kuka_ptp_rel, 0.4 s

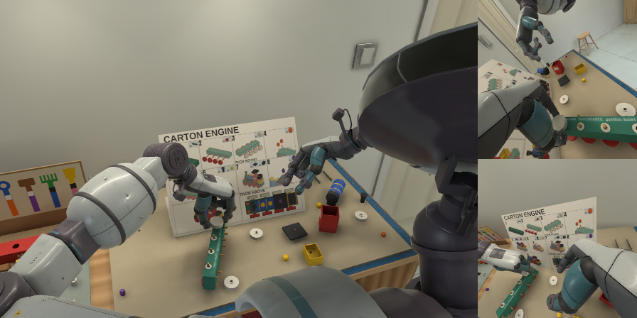R joints 89 59 -59 123 78 -61 83, 631 -83 207, -25 69 -68, 93 -2 -36, 34, tips 21 21 153, 21 95 155, 9 54 93. L joints 91 49 -65 104 96 -66 -39, 680 117 93, 0 -1 -100, -9 100 -1, 20, tips 23 -29 153, 23 -82 155, 8 -56 79. Torso joints 419. Base. Camera -66 326 822, 78 -28 -56, -33 -94 2

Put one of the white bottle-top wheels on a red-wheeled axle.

R: GRIP(33.9)
L: GRIP(18.5)
L: SET_thumb({thumb_x -0.8, thumb_y 7.5, thumb_z 1.1})
L: SET_index({index_x -1.4, index_y -7.4, index_z 1.8})
